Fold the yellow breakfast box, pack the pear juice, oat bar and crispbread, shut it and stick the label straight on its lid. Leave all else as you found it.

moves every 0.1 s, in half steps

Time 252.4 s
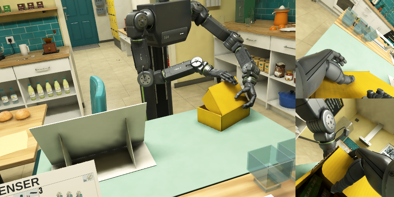C523 R590621543537584460557445439081t513489603i518589604m504590605r489590602l476588586e485610581 L599634523415537462447449568042t517487605i517432605m504432605r489432602l477430592e622583627

R493522505t499505502
R490536510502500502500t499507502 Lt492504499
R490542512505500505500e490500502 Lt492504499
R490546512508500509500 Lt492503499
R490546512510500510500
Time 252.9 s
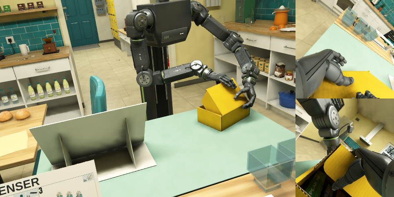C523 R589627544536585461558447438081t513495604i518589604m504590605r489590602l476588586e484610582 L598635523415537462447450568045t512490604i517432605m504432605r489432602l477430592e622583627

R494534509t500501500
Rt500499499
R496506503
Lt500501500
Lt501500500
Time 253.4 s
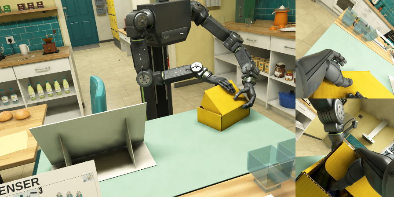C523 R588632546533587464560451436081t513494604i518589604m504590605r489590602l476588586e483610582 L598635523415537462447450569046t508491604i517432605m504432605r489432602l477430592e622583627

Lt502500500
Lt503499500
Lt503499500
Rt501500500
Lt502499500
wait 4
